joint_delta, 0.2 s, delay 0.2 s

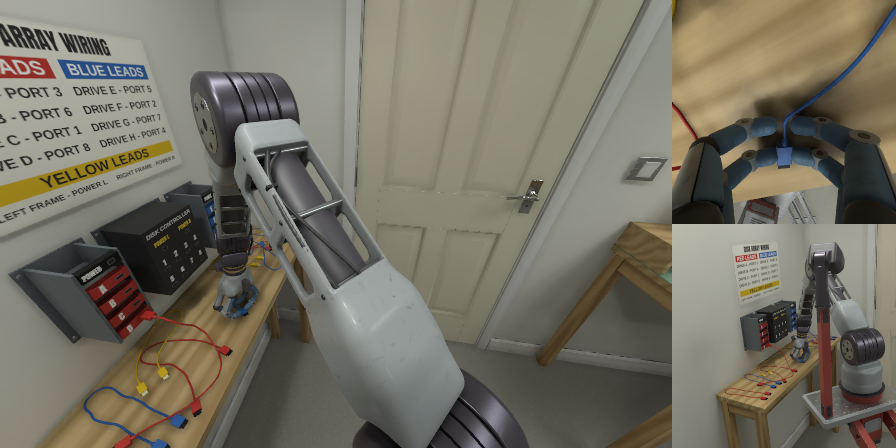R joints -1 45 104 16 32 59, 837 41 822, 1 14 -99, 31 -94 -13, 12, tips 19 -14 131, 18 14 131, -18 15 131, -18 -15 131. Torso joints 419. Base. Camera 276 132 1414, 65 -56 -51, -65 -76 0

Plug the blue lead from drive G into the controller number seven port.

R465517465346543666501t500500500i500501500m500498499r500504498 B500500500
